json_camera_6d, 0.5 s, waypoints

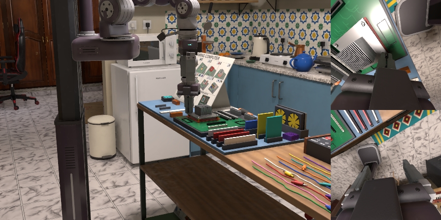R 75 -119 1401, 1 97 24, 13 23 -96, 94. L 108 1 1865, 2 97 23, -94 -5 32, 7. Base. Camera 512, -1 -97 -24
{"right": {"position": [0.075, -0.119, 1.401], "rotation": [0.991, -0.041, 0.124, 0.130, 0.235, -0.963], "gripper": 0.094}, "left": {"position": [0.108, 0.001, 1.865], "rotation": [-0.327, 0.225, -0.918, -0.945, -0.055, 0.323], "gripper": 0.007}, "base": [0.000, 0.000, 0.000]}

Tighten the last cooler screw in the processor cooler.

{"right": {"position": [0.075, -0.119, 1.401], "rotation": [0.991, -0.042, 0.123, 0.130, 0.233, -0.964], "gripper": 0.094}, "left": {"position": [0.106, 0.002, 1.866], "rotation": [-0.693, 0.183, -0.698, -0.721, -0.150, 0.677], "gripper": 0.000}, "base": [0.000, 0.000, 0.001]}
